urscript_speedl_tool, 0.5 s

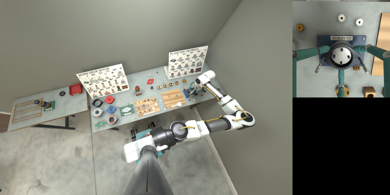R 490 962 441, 0 100 1, -97 -1 23, 65, tips 0 -38 199, 33 20 199, -35 20 199. Base. Camera 1008, -1 93 36, 100 1 0

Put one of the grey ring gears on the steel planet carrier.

speedl(in_tool([0.000, 0.000, 0.000, 0.00, 0.00, 0.00]), a=5)
rq_move(137)
set_thumb([0.000, -0.043, 0.004])
set_index([0.058, 0.027, 0.010])
set_middle([-0.056, 0.030, 0.012])
set_base([0.000, 0.000, 0.000])
